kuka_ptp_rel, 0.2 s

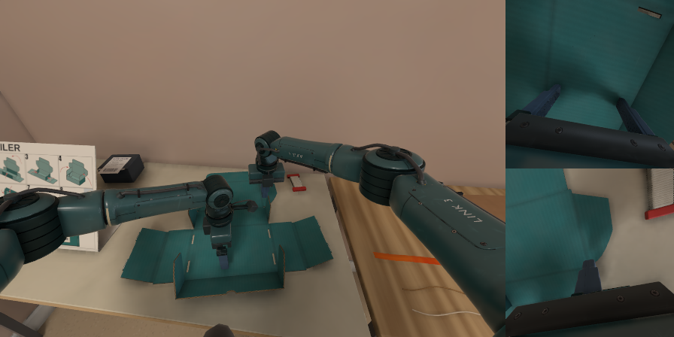R joints 83 14 -97 50 -93 75 -140, 621 -128 52, 10 0 -100, -5 -100 0, 0. L joints 78 15 -98 84 80 -77 -21, 460 19 15, 0 0 -100, -100 3 0, 103. Torso joints 322. Base. Camera 115 -12 527, 81 -12 -58, -14 -99 0

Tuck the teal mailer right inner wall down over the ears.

R: PTP_REL {A1 -0.20, A2 0.00, A3 -0.04, A4 -0.21, A5 -0.05, A6 -0.21, A7 -0.18}
L: GRIP(103.7)
